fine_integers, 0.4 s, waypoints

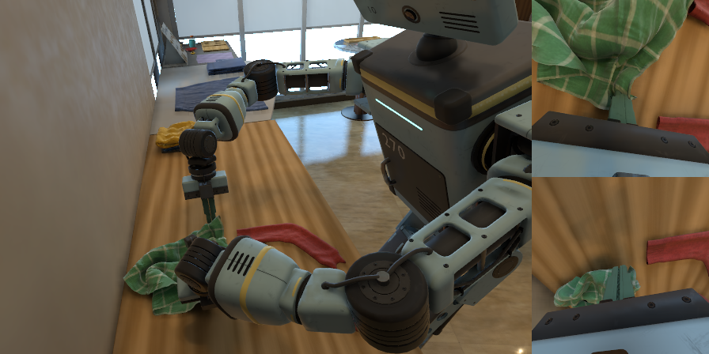R 567 -134 876, -1 20 -98, -100 1 1, 2. L 594 74 816, 0 -38 -93, -100 1 -1, 0. Base. Camera 559 567 1445, -17 -82 -55, -97 23 -4
56697,-13369,87624,-21080,21272,2268,167,59429,7354,81599,20019,-20236,3975,0,0,0,0

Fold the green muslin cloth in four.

56706,-13487,87538,-21091,21287,2275,237,59410,7372,81205,20043,-20224,3916,149,-6,-10,0
